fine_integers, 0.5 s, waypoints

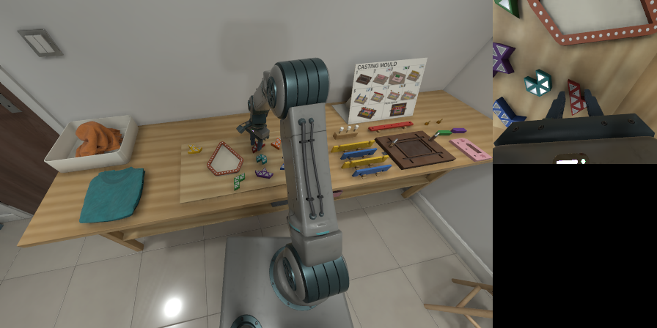R 590 110 39, 0 0 -100, 76 65 0, 37. Camera -1 151 651, 61 1 -79, 1 -100 0
58967,10959,3870,-13077,-28558,-32,3675

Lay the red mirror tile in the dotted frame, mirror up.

59053,10941,3055,-13117,-28540,-34,3367
